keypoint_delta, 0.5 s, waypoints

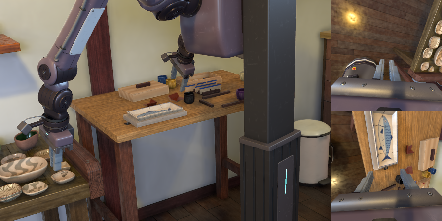R 19 497 1837, -23 87 44, -44 -50 75, 67. L -333 521 1156, -18 97 19, -56 -26 78, 11. Base. Camera 653, -2 32 95, 100 6 0

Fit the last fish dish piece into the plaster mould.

done
